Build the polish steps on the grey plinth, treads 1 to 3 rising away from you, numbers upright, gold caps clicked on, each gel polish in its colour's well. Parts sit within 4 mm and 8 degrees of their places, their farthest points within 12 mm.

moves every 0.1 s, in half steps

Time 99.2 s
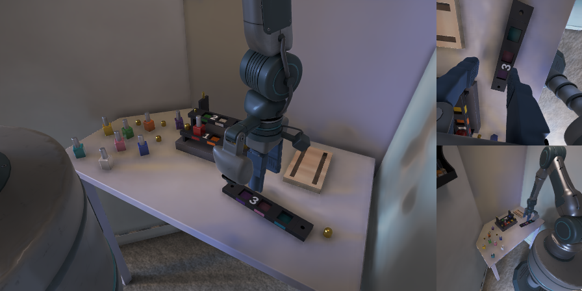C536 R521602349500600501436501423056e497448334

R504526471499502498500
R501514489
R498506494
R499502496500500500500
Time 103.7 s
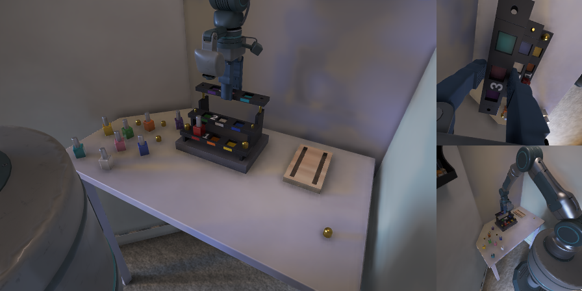C536 R506580418500600500451500413043e470447362

hold
R497496499
hold
R497498499
R497502499502500499500
R497506499
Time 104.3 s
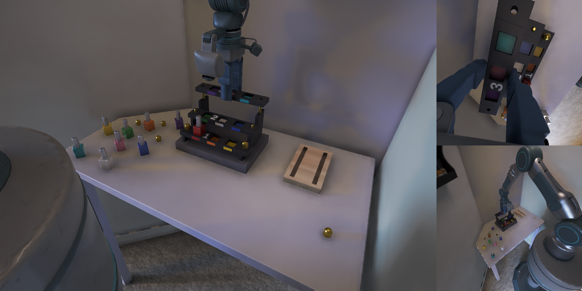C536 R506580418500600501451501413043e470447362

R497508499
R497510499
R497510499
R499508498
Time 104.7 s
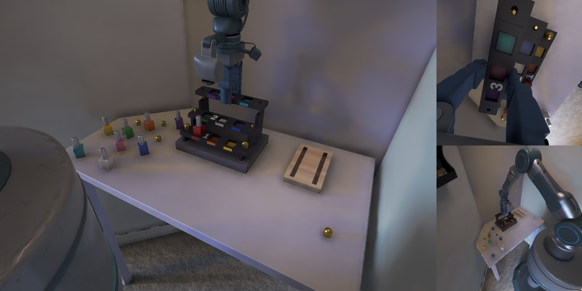C536 R506583418500600501451500413043e470449363

R499508498
R499508498
R497508499
R497508499
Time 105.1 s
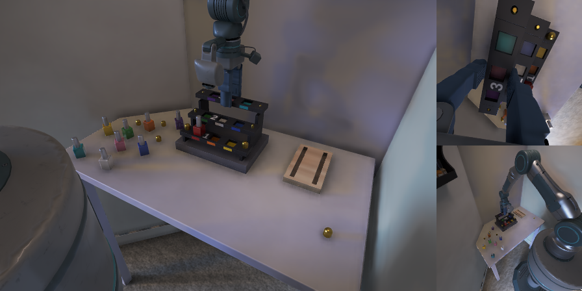C536 R506585418500600501451501413043e471450364

R499508498
R499508498
hold
hold
